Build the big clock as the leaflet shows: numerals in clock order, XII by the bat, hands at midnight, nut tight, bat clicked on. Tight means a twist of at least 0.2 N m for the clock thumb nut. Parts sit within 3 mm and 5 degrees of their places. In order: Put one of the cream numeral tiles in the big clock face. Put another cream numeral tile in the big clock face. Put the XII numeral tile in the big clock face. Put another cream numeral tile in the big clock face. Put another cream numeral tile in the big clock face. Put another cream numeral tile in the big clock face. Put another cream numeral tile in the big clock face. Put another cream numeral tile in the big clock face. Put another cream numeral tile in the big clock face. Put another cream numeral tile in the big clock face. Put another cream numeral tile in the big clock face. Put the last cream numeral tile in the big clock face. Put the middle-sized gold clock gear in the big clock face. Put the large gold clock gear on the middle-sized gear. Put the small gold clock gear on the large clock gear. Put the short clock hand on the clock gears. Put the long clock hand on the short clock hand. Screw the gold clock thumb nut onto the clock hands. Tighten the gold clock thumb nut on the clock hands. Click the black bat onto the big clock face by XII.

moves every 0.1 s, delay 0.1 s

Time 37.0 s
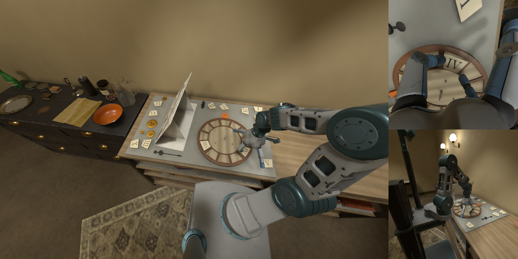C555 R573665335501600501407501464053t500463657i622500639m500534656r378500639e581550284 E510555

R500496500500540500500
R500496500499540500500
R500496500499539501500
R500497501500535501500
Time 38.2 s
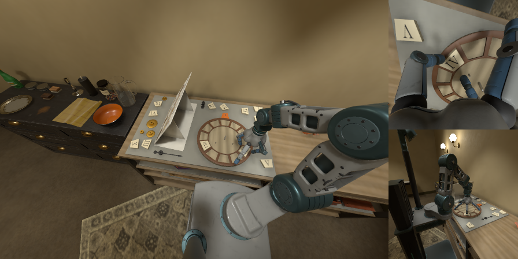C555 R573663335500600500425500566057t500462658i623500638m500537657r377500638e580549284 E510555

R500525500e500506512
R499526500
R500518499
R500509500
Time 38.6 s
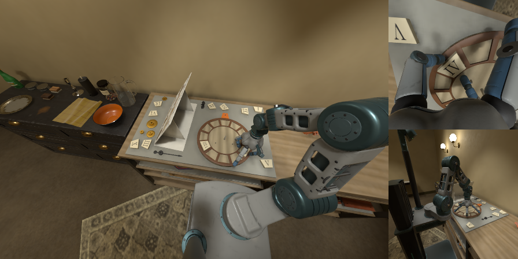C555 R573671335500600499425501566057t500462658i623500638m500537657r377500638e580552290 E510555

R500504500
Rt500506500m500495500
Rt500502500m500499500
Rt500505498i498500502m500493498r502500502
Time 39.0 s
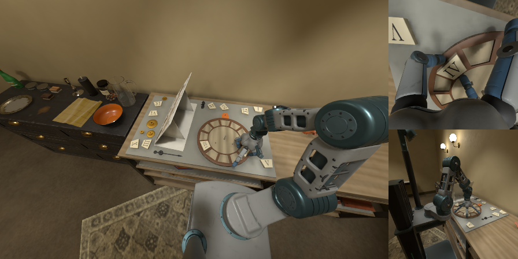C555 R573672335500600499425501566053t500464658i623500638m500535657r377500638e580552291 E510555

Rt500506498i495500504m500492498r505500504
Ri493500505r507500505
Ri493500505r507500505
Ri494500504r506500504
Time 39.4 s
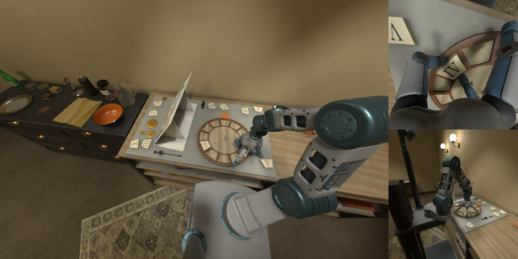C555 R573673335500600500425500566045t500468656i618500642m500531656r382500643e580552291 E510555

R500501501501499500500i496500503m500495499r504500503
R499501502500498500500i497500503r503500503
R499501502500498500500i497500502r503500502
R500502501m500496499
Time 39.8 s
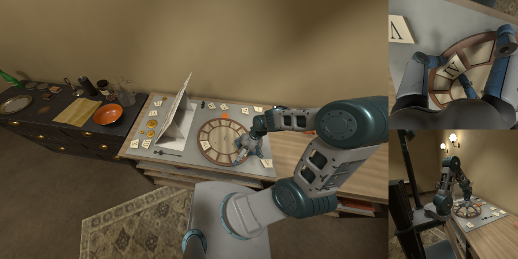C555 R573673335500600500424500565045t500468656i613500646m500531657r387500646e580552291 E510555

Rt500501500i500500499m500499500r500500499
Rt500499500i502500498m500501500r498500498
Rt500497500m500503500
Rt500497500m500503500
hold
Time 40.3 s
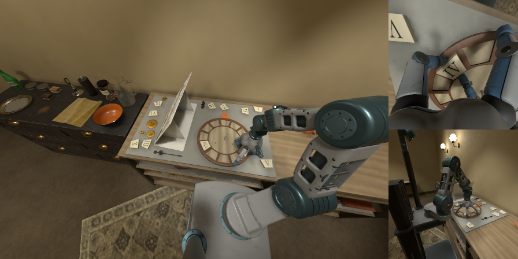C555 R573673335500600500423500564047t500467656i613500645m500532657r387500646e580552291 E510555

R500501500t500498500
Rt500498500
Ri501500500m500501500r499500500
Rt500499501i503500499m500502500r497500499
Rt500499501i508500495m500503500r492500495
Rt500499501i508500495r492500494
